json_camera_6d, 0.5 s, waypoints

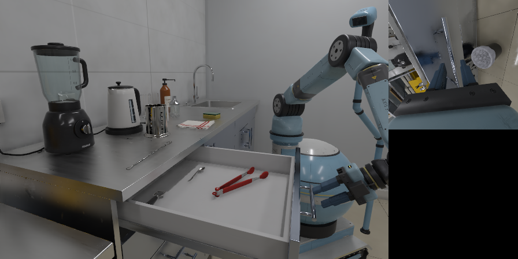R 372 196 674, -73 51 46, 55 83 -6, 35. Camera 407, -2 -97 -23
{"arm": {"position": [0.372, 0.196, 0.674], "rotation": [0.412, -0.208, 0.887, 0.547, 0.835, -0.058], "gripper": 0.035}}

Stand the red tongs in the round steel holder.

{"arm": {"position": [0.356, 0.103, 0.676], "rotation": [0.523, -0.097, 0.847, 0.656, 0.680, -0.328], "gripper": 0.075}}
